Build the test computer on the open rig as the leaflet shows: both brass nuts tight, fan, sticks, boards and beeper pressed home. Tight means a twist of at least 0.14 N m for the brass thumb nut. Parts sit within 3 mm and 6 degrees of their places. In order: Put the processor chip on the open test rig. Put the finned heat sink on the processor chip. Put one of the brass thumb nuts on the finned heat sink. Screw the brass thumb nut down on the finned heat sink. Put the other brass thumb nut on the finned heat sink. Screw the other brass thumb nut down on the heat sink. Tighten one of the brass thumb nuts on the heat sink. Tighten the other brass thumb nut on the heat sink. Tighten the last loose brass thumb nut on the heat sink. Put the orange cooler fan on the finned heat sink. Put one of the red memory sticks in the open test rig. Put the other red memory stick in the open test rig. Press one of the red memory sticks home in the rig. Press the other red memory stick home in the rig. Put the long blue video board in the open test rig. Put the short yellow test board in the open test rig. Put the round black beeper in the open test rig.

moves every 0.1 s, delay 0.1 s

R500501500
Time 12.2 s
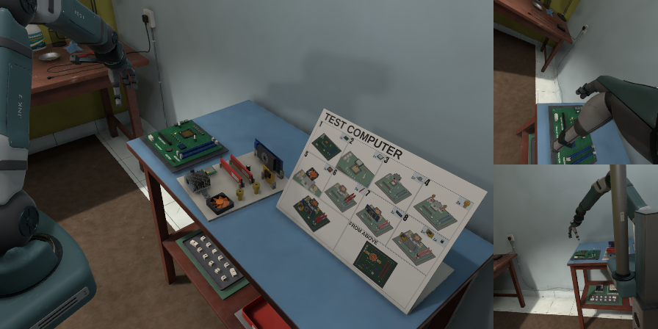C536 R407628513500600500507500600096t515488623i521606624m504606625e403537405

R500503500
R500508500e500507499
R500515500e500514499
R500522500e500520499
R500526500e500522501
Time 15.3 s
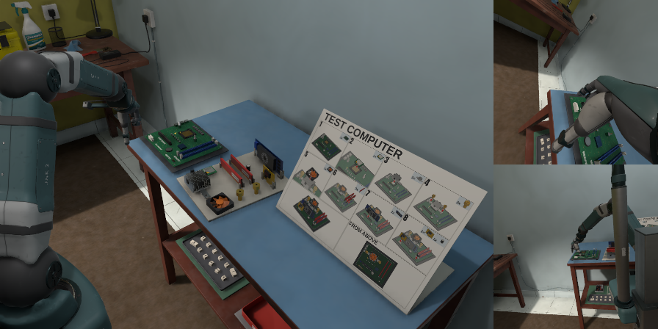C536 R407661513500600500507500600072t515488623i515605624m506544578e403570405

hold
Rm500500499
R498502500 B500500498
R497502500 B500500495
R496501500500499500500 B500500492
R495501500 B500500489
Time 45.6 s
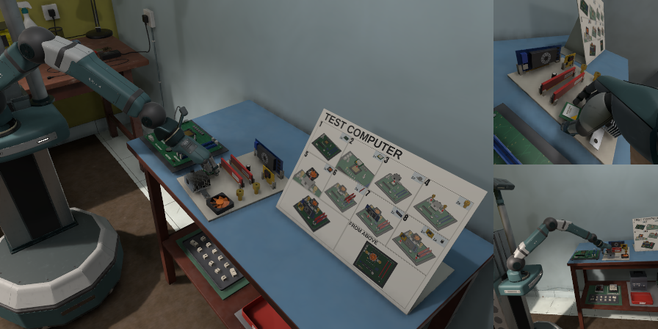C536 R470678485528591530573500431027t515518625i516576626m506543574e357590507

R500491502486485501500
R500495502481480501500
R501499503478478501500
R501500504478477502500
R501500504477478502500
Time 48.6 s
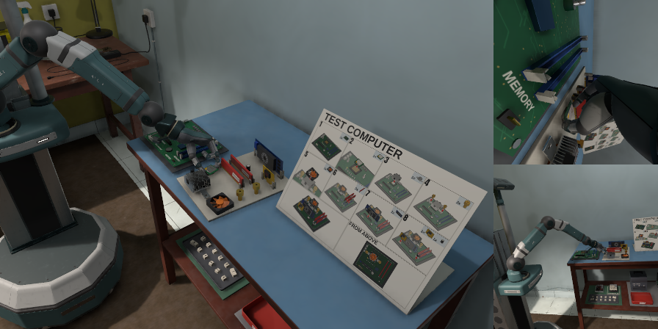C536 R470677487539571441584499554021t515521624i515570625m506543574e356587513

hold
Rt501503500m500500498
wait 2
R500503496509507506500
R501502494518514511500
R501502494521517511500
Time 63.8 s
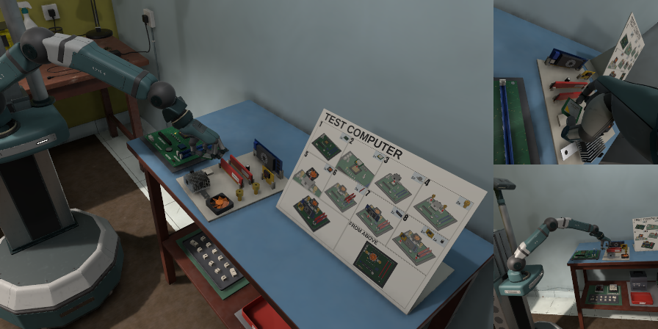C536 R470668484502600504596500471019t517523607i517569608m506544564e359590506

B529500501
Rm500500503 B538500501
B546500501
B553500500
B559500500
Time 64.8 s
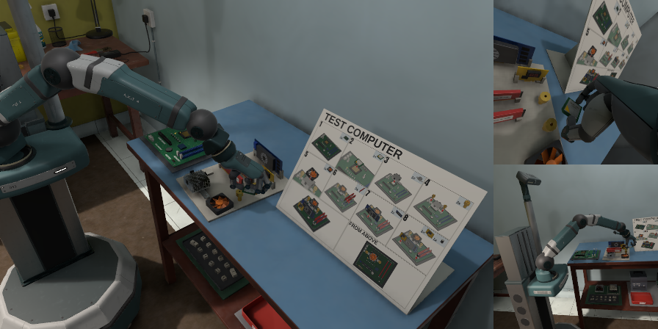C536 R505668439501600504596500472019t518523607i517570608m506544568e394590461

B567500501
B563500501
B558500500
B551500500
B544500500
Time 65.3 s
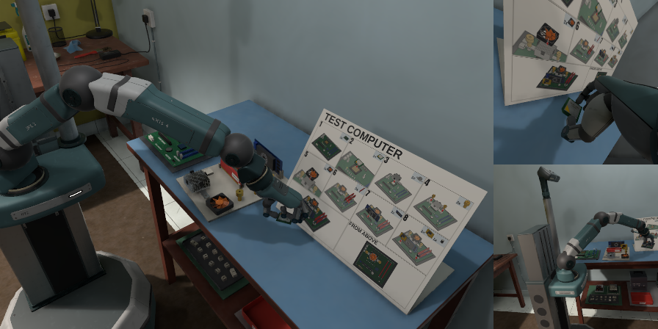C536 R524668416501600504596500472019t518523607i517570608m506544568e410590440

B535500500
B526500500
B516500500
hold
hold
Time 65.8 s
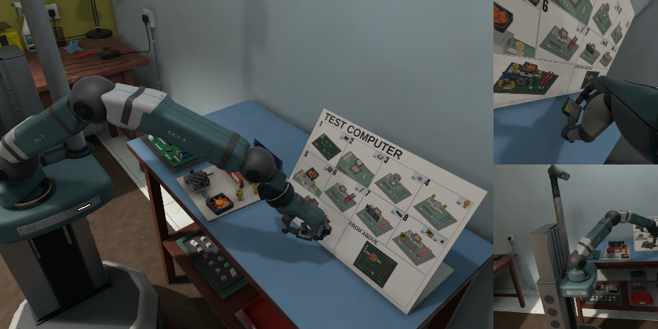C536 R533668405501600504596500472019t518523607i517570608m506544568e421590426

hold
hold
hold
R487501520500497500500
R474501540500495500500
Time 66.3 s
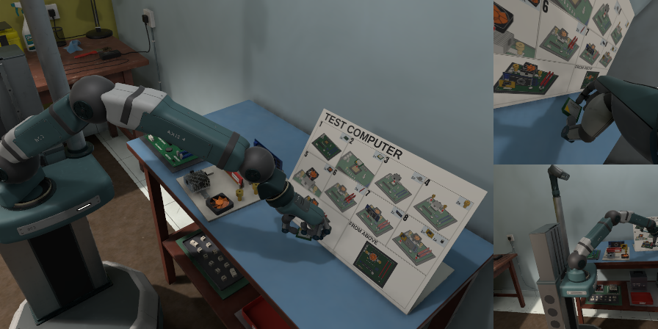C536 R532668406501600504596500472019t518523607i517570608m506544568e421590426

R467500549500494500500
R468502549501493501500
R469503549501493501500
R468502550501493501500
R468501550500492501500
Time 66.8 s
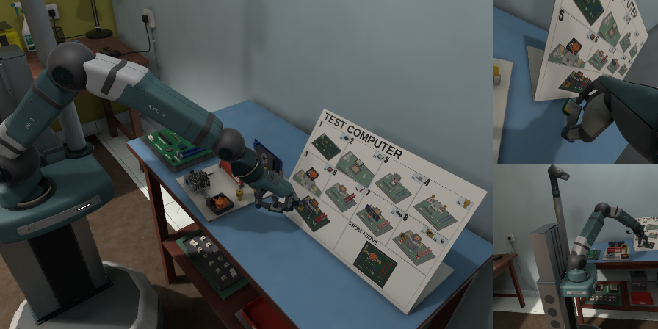C536 R516669431501600505599500484019t518523607i517570608m506544568e410576436

R468502550500491501500t499502499i501495497
R469502551501491501500
R469502551501491501500
R468502551501491501500
R468502551501490501500
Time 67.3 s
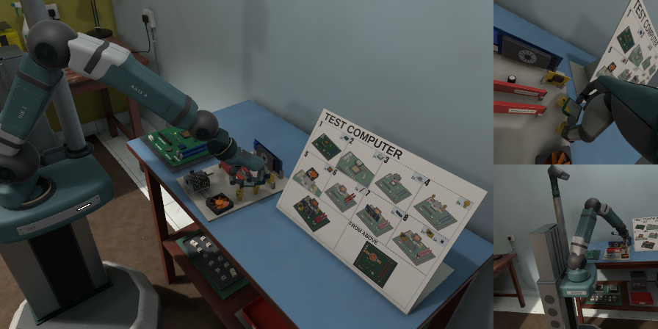C536 R499669457499600505600501500019t517523607i517570608m506544568e399568444

R469502551500490501500
R469502551500489501500
R468502551501489501500
R468501551501489501500
R468501551501489501500
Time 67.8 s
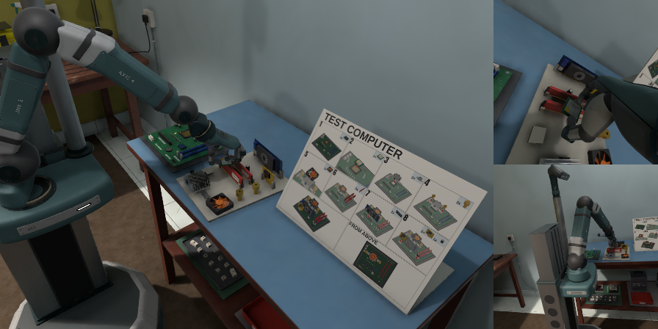C536 R480670485497600505598502522019t517523607i518570608m506544568e388563452

R468502552501488501500
R468502552500488501500
R467502552500488501500
R467502552501488501500
R467502552501488500500
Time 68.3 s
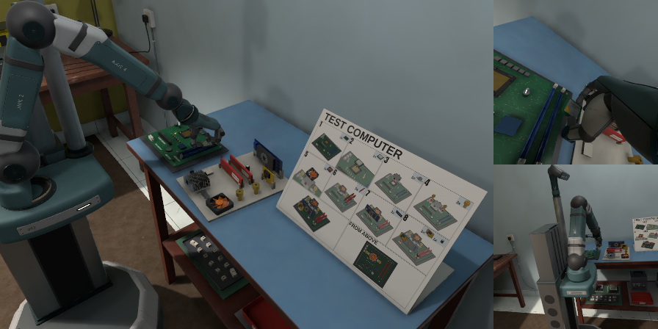C536 R465670508495600504591503540019t517523607i518570607m506544568e384562458

R467502551500488500500
R467504551500488501500
R471513546500490501500
R476521538500492501500
R485518523
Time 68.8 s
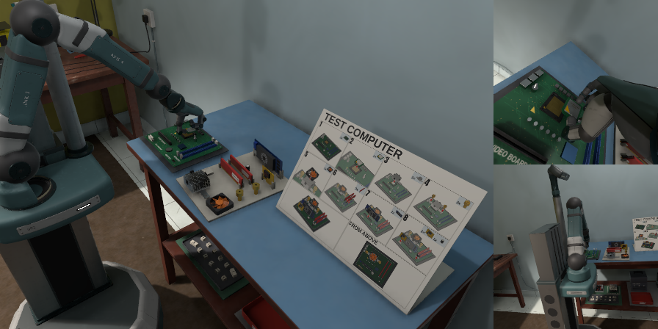C536 R450674532493600503581504558019t517523607i518570607m506544568e382563466

R494508509501499500500
R498501502
hold
hold
hold
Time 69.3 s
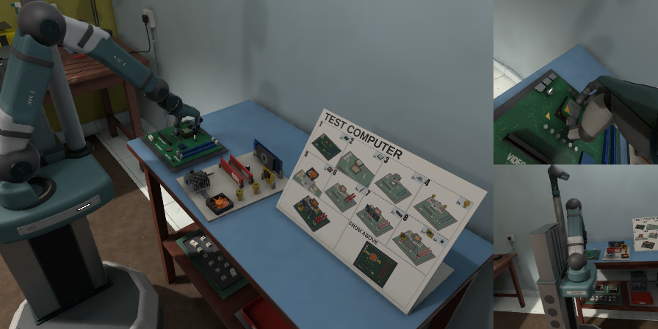C536 R447677536493600504580503560019t517523607i518570607m506544568e383565469

R500502499
R500504498
R500505498
R500505499
R500504500
R500504500
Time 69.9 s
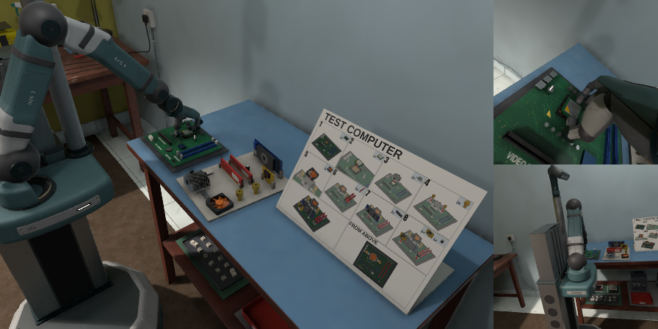C536 R447679536493600504580503560019t517523607i518570607m506544568e383565470

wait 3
Rt500502500i500498500
Rt501500500i500499500
Rt500498500i500502500
Rt500496500i500504500
Rt499496500
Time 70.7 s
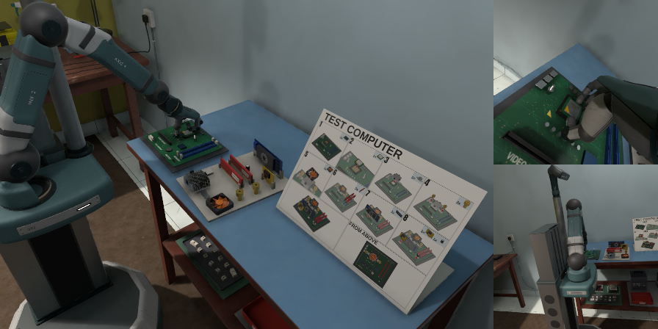C536 R447679536493600504580503560020t517522607i518570607m506544568e384565470

R500502499
hold
Rt500499500i500502500
R500498500i499502500
R500491500
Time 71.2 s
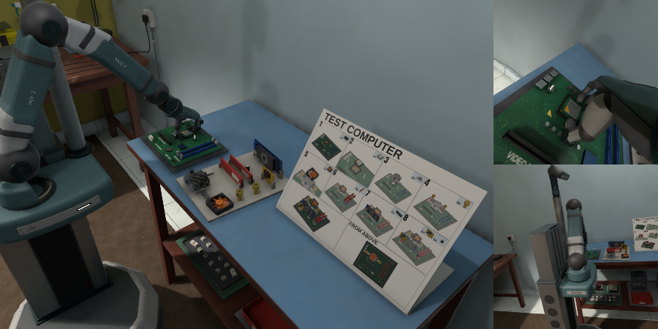C536 R447679536493600504580503560025t517518607i518573607m506544568e384565470

R500483500i499501501m500500502
R500476500t500501500m500499504
R500478500m500499504
R500489500m500500504
hold
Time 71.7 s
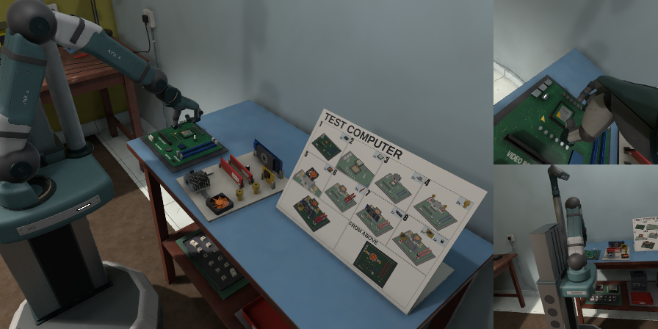C536 R447669536493600504580503560025t517519607i517575608m506543572e380563466

hold
Rt500500501i500501502m500500501
Rt501496508i500507511m499500512
Rt503486515i501519517m498514535
Rt499475515i503524513m498537546
Rt499475508i505518506m499557537
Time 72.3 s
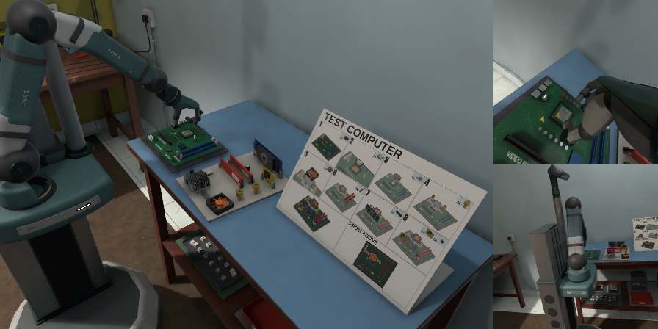C536 R447669536493600504580503560036t518514615i516584620m505544589e379562466

Rm500544517
Rt498492499i502505499m500526502
Rm500512499
hold
hold
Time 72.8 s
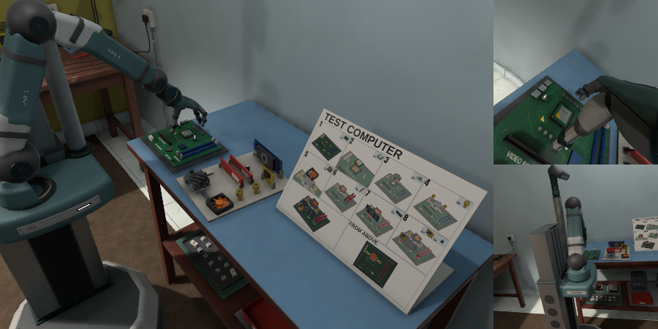C536 R447669536493600504580503560096t516488623i521603625m504603625e379562466

R504499478499500498500t500511501i500490500m500488500
R509497456497500495500t500509501m500488500
R511496446496501494500t500508501i500496500
R511498446495501495500i500501500m500501500
R512498446494501495500t500506501i500498500m500499500
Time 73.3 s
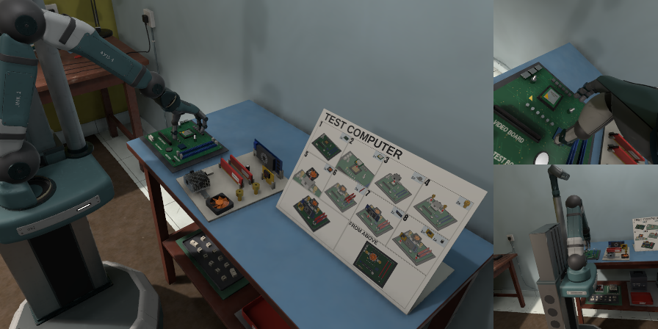C536 R451668519500600500580500559083t516497624i521595626m504594625e375559457

R512497445494501495500t500503500i500497500
R512497444494502495500t500505501m500497500
R513498444493502495500t500498500i500501500m499500500
R513498444493502495500t500499500m500499500
R513497444493503496500
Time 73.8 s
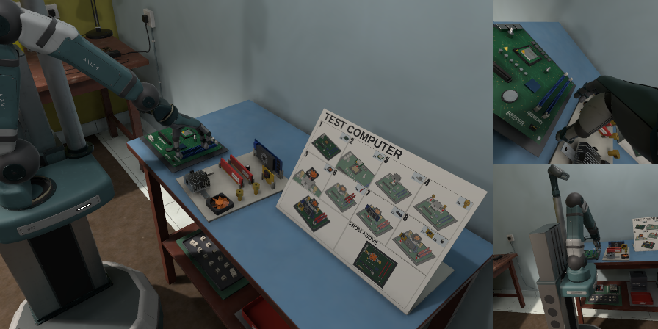C536 R456666493508599490582499557077t516502625i521593626m504593625e370557450

R512497444493504496500
R512498448493503496500
R508499465495502498500
Rm500501500
hold
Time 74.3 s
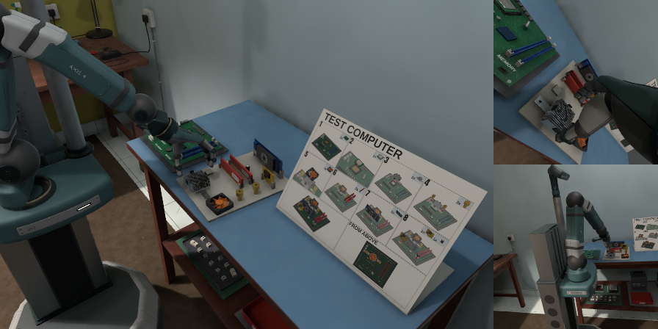C536 R462664468513597479585500553078t515500625i521594626m504593625e367556445

hold
hold
hold
R501501499
hold
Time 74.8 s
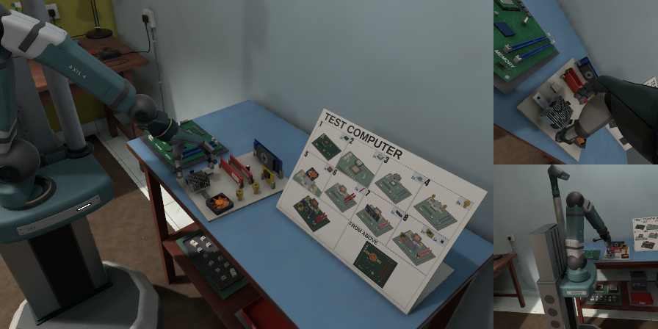C536 R462664467513597478585500553078t515500625i521594626m504594625e367556445

hold
hold
R500512499
R500523500
R500524500
R500517500
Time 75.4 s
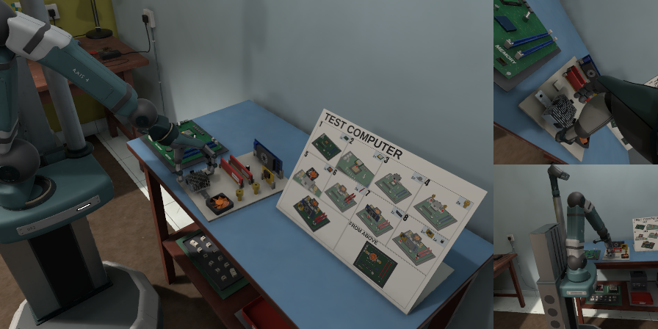C536 R462669467513597478585501553078t515500625i521594626m504594625e371557446

R500512500
R500510500
R500507500
hold
hold
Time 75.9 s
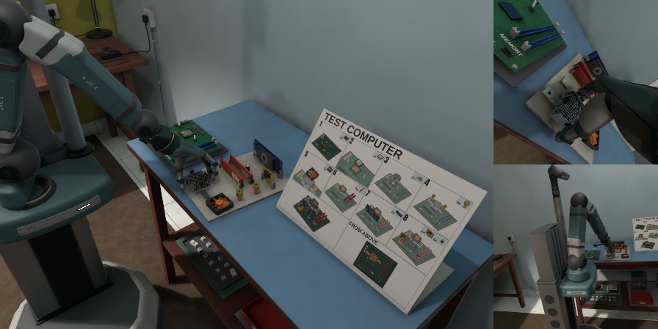C536 R462675467513597478585500553078t515500625i521594626m504594625e376558447

Rt500503500i500496500m500495500
hold
Rm500495500
Rt500502500i500496500m500495500
Rt500502500m500495500
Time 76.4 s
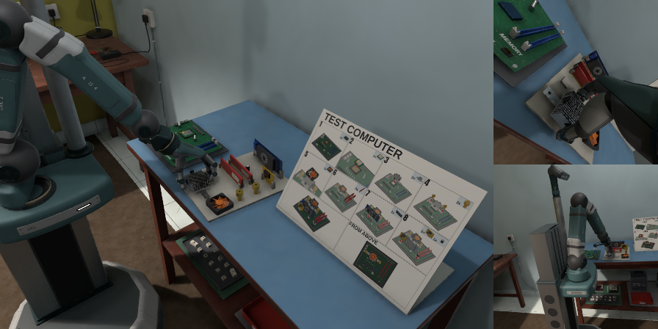C536 R462675467513597478585500553071t516503625i521590626m504588625e376558447

Ri500496500m500495500
Rt499502500i500496500m500495500
Rt499502500i500496500m500495500
Rt500502500i500496500m500495500
Rt500502500i500496500m500500499
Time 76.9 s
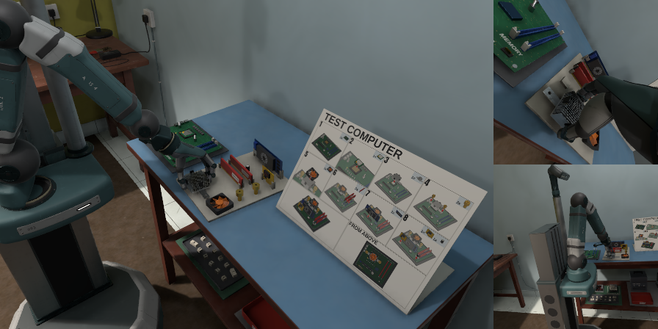C536 R462675467513597478585500553062t515506625i521584626m504581625e376558447

Rt500503500i500496500m500501500
Ri500495500
Rt500499500i500495500
Rt500507499i500495499m500497499
Rt501518498i500490498m500493498
Rt502528496i500485497m500491498
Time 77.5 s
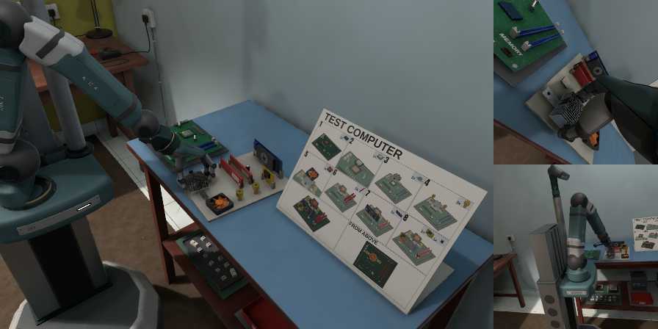C536 R462675467513597478585500553056t515508624i521579625m504580625e376558447

Rt502525497i500484497
Rt502526496i499480496m500489498
hold
hold
R500493500t501526496
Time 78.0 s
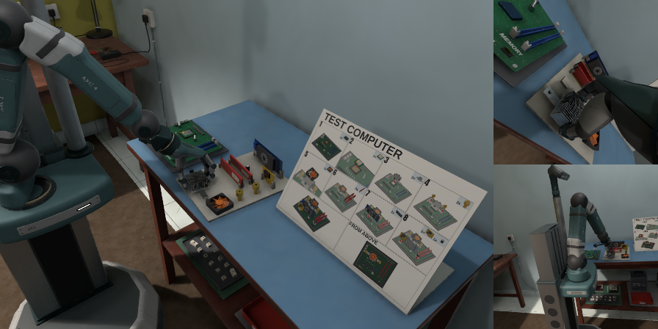C536 R462675467513597478585500553053t516511624i521578625m504578625e376558447

R500483500
R499472500
R499467500
R500477500
hold
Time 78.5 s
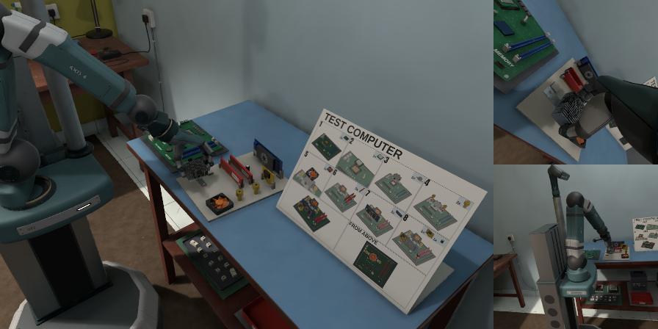C536 R462663467514597478585500553053t515511624i520578625m504578625e367556445

hold
hold
B499500500
B493500500
R500500500 B481500500
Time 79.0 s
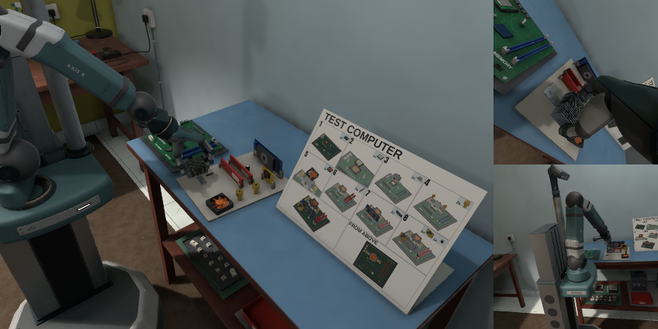C536 R462663468513597478585500553053t515511624i520578625m504578625e365556446

B468500499
B456500498
B446500498
B439500498
B436500498
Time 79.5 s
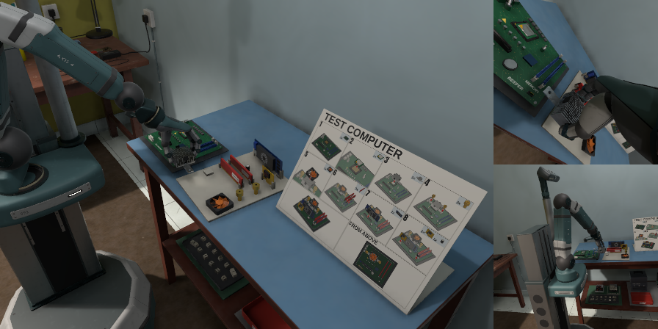C536 R449663484513597478585500553053t515511624i520578625m504578625e355556459

B437500497
B440500497
B446500498
B455500498
B467500499
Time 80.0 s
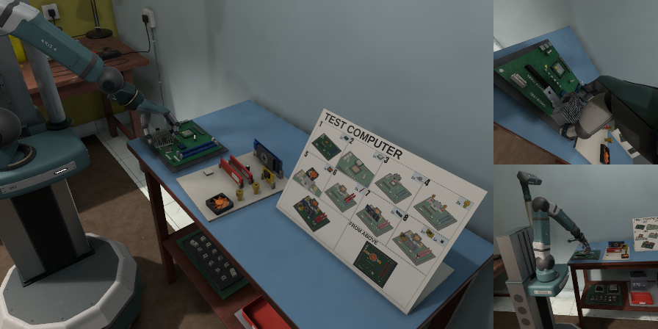C536 R430662508513597478586500552053t515511624i520578625m504578625e335556485

Rt500526496 B480500499
hold
hold
hold
hold
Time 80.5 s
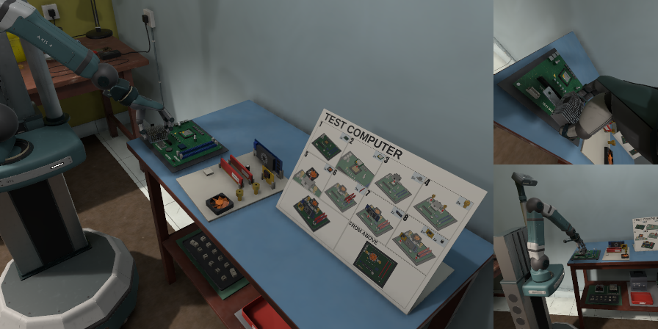C536 R426663513513597478586500552053t515511624i520578625m504579625e329556492

R513500516500497500500
R528501531501495499500
R534502538501494499500
R533502539501494499500
R532506539501494498500
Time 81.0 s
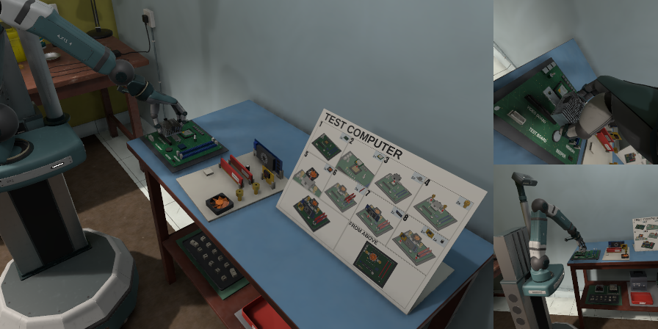C536 R437663525515597479582500557053t514511624i520578625m504579625e338558496

R529510536501495498500
R518508523
hold
hold
hold
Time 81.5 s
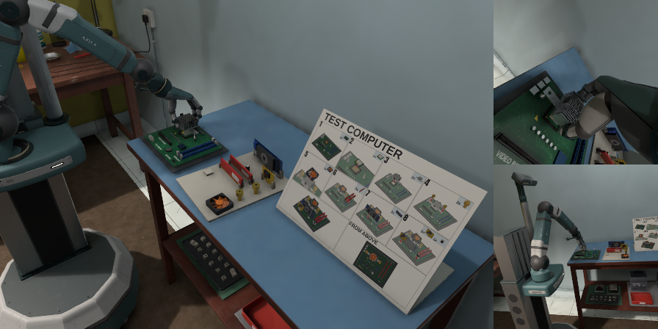C536 R447665537518597481579498562053t514511624i520578625m504579625e351563502

R499503500
R498505499501501500500
R499506499
R500505500
R500505500
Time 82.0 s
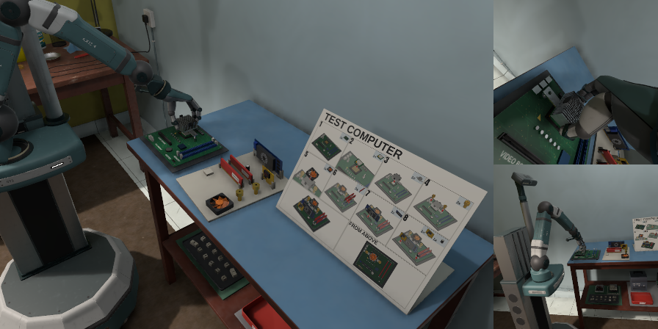C536 R447667537518597482579497561053t514511624i520578625m504579625e351563502

R499504500
R499503500
hold
hold
hold
R499502500
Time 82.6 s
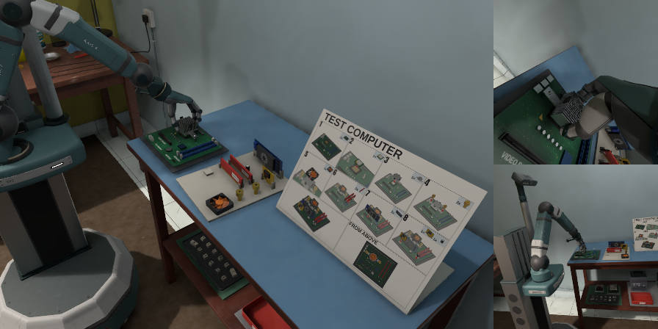C536 R447669537517597482579497561053t514511624i520578625m504579625e352563502

R499503500
R499505500
R499505500t501520498i500485498m501491498
Rt500507500i500495500m500497500
Rt500499500i500501500m500501500
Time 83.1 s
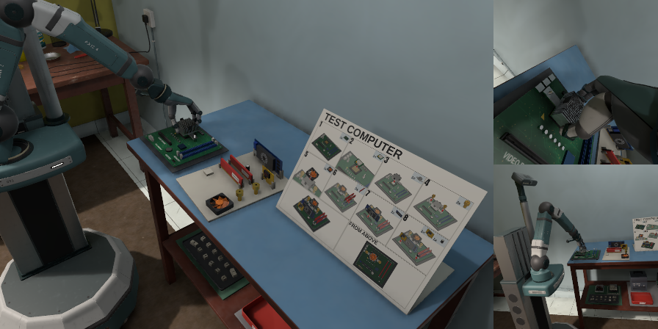C536 R447670537518597482579497561053t515511624i520579625m504579625e353564503

Rt500497500i500503500m500503500
R500501500t500495500i500504500m500505500
Rt500493500i500510500m500510500
Ri500508500m500508500
Rt500499500
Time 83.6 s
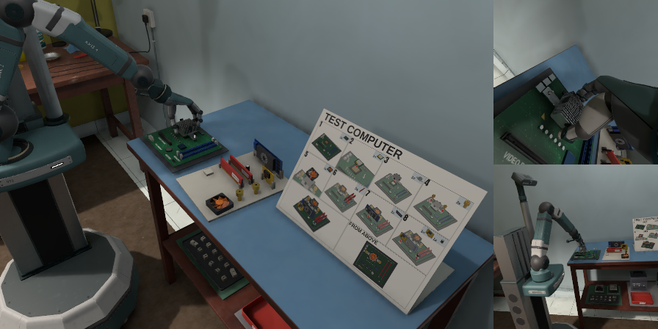C536 R447670537518597482579497561068t515504624i520587626m504587625e353564503

R500500500m500501500
R500495500
R499489500t500506500i501495500m500494500
R499482500t500512500i501489500m500488500
R500479500t500512500i500489500m500488500
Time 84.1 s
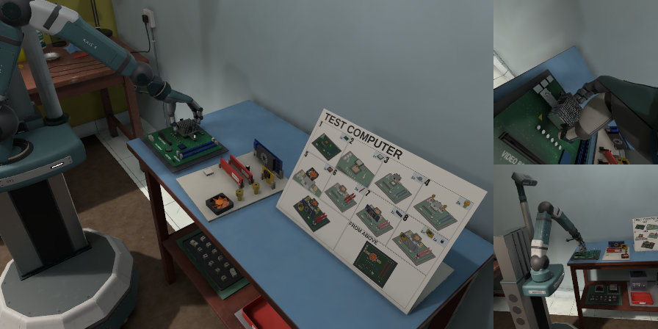C536 R446667537518597482579497561065t515506624i521587626m504586625e351563502

R501486500t500499500i500497500m500488500
R500495500t501505500i500497500m500499500
Rt501508499i500495499m500499499
Rt500504500i500495500m500497500
Rt500504500i500495500
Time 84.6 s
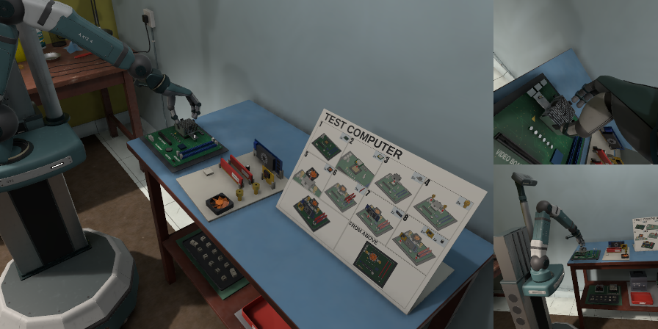C536 R447662537518597482579497561045t515517624i521577625m504576625e348562501

Rt500503500i500496500
R500501500t500504500i500496500
Rt500504500m500499500
Rt500509499i500494499m500496499
R506501489501504500500t500502500i500499500m500499500
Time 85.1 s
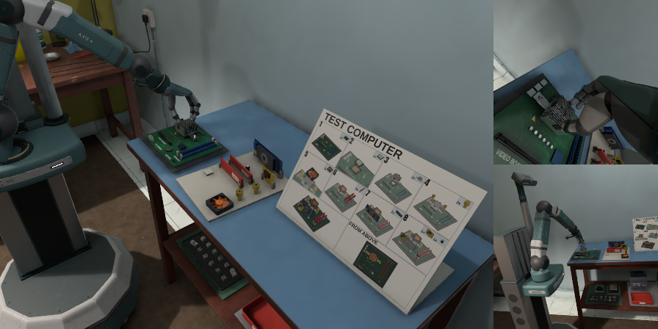C536 R447662537518597482579497561033t515523624i521571625m504571625e348562501

R518502470502510501500i500501500m500501500
R526503455503515502500
R529502450503516502500
R529502449503516502500
R529502448504516502500
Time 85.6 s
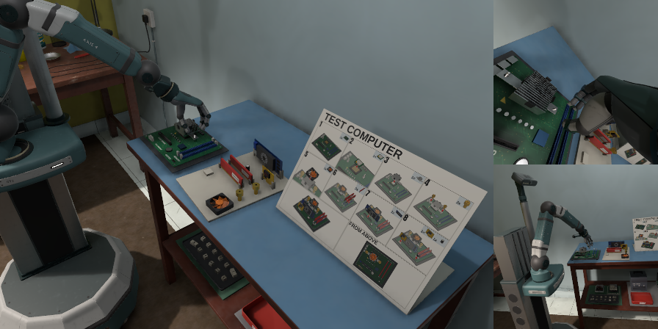C536 R457662519511598484590497543034t515523624i521571625m504572625e353563498

R529503447504516501500
R528502448503515501500
R528502448503514501500
R529502448504514501500
R528502448504514500500
